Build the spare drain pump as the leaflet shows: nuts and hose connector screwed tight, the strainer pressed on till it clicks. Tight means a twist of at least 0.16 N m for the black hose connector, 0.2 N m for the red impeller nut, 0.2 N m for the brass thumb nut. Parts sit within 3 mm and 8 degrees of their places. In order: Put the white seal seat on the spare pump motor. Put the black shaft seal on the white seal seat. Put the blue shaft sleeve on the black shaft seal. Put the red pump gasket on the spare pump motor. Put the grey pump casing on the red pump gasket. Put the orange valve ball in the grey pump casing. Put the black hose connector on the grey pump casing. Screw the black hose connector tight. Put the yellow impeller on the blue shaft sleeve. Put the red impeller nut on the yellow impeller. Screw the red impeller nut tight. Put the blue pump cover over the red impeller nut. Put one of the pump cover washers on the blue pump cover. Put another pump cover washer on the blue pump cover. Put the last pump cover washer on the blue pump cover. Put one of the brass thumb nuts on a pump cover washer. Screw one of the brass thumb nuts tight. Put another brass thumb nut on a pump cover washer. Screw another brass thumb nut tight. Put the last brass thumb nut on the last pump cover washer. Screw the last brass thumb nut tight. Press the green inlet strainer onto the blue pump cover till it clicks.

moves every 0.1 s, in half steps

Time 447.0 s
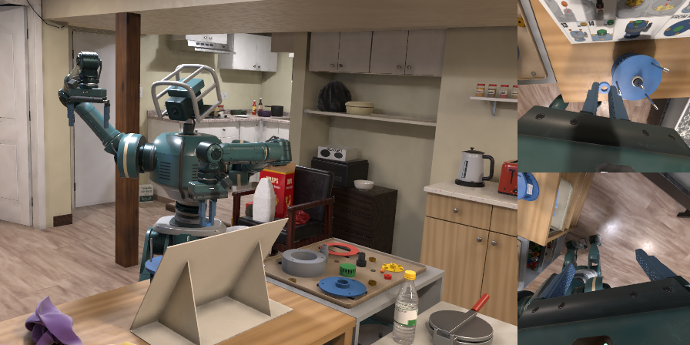C511 R358552693500600499400500506110e323529752 L465613623500600500414500449019e517563677

L401500459
L411508461
L431516470
L453526480
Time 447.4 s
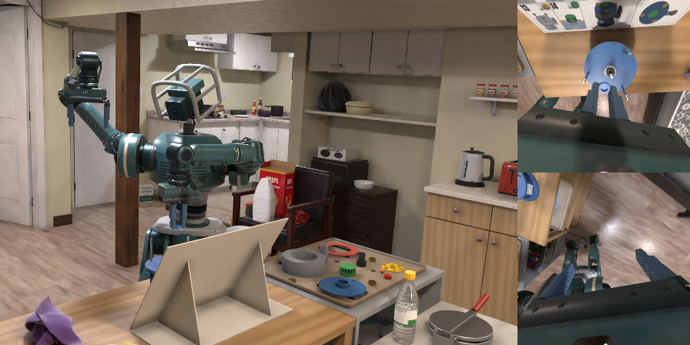C511 R358552693500600499400500506110e323529752 L446615616500600500414500449019e495566672

L478536488
L493540494
L500532498
L502524500
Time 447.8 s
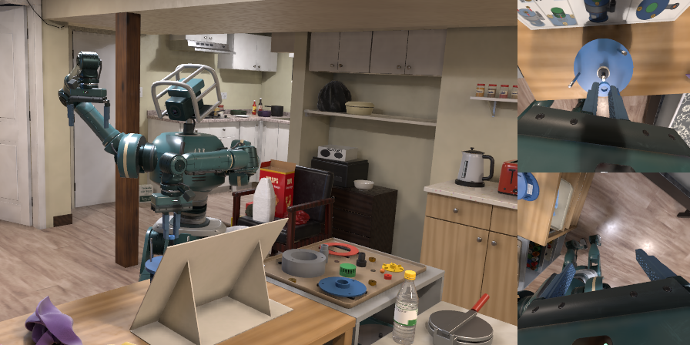C511 R358552693500600499400500506110e323529752 L443622614500600500414500449019e492569671

L502520500
L502516500
hold
L500502500
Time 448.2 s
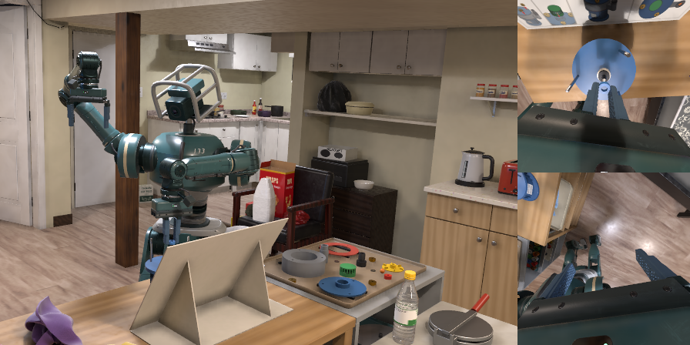C511 R358552693500600499400500506110e323529752 L443625614500600500414500449019e493571671

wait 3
L500502500
L500504498
L500508498
L500510500
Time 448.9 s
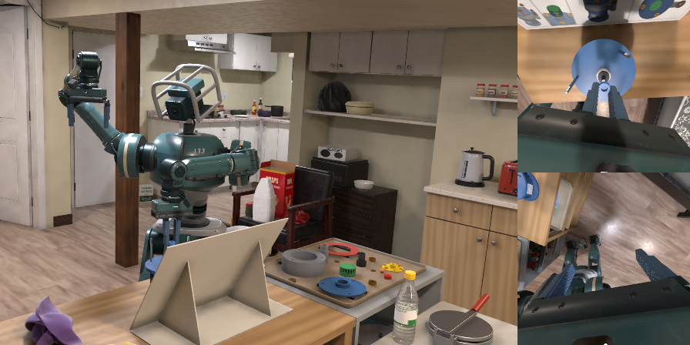C511 R358552693500600499400500506110e323529752 L443626614500600500414500449019e493571671

L500512500
L500512500
L500510500
L500510500
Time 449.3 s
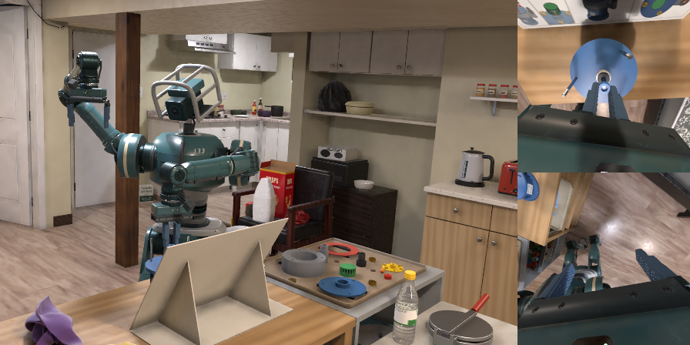C511 R358552693500600499400500506110e323529752 L443629614500600500414500449019e493573671

L500510500
L500512500
L500512500
L500512500
